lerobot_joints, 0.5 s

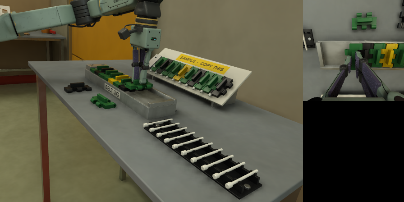R joints 6 105 80 80 77 102 91, 606 -422 87, 0 0 -100, 0 100 0, 9. Torso joints 587. Base. Camera 190 -1006 269, 59 73 -34, 80 -59 11
{"j1.pos": 6.2, "j2.pos": 104.7, "j3.pos": 80.5, "j4.pos": 80.3, "j5.pos": 76.7, "j6.pos": 101.6, "j7.pos": 91.0, "grip.pos": 8, "t1.pos": 587.0, "forward.pos": 0.0, "left.pos": 0.0, "turn_left.pos": 0.0}

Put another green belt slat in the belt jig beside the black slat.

{"j1.pos": 6.0, "j2.pos": 104.1, "j3.pos": 80.9, "j4.pos": 80.8, "j5.pos": 77.1, "j6.pos": 100.9, "j7.pos": 90.9, "grip.pos": 5, "t1.pos": 587.1, "forward.pos": 0.0, "left.pos": -0.1, "turn_left.pos": 0.0}
